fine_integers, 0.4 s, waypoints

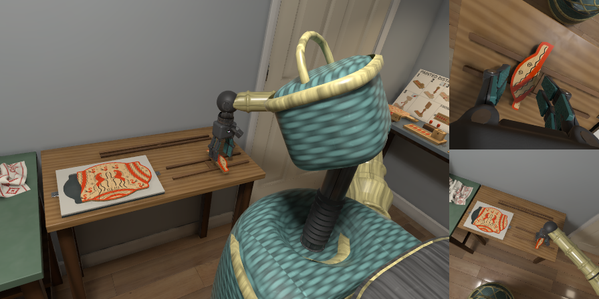R 720 -237 834, 0 1 -100, -11 99 1, 63. Base. Camera -160 361 1516, 70 -49 -53, -51 -85 12
72043,-23652,83350,-1792,31326,124,6326,0,0,0

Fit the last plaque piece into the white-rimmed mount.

71975,-23641,81292,-1793,31386,-46,6326,7,0,-3
